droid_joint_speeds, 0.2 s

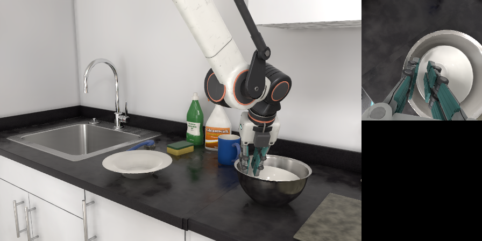R joints -25 60 143 23 78 118, 669 401 108, 2 43 -90, 100 -9 -2, 18. Torso joints 327. Camera 377 -403 412, 13 97 -22, 99 -13 0

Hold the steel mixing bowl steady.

[0.04, -0.13, -0.05, 0.01, 0.02, -0.03, 0.85, 0.000]
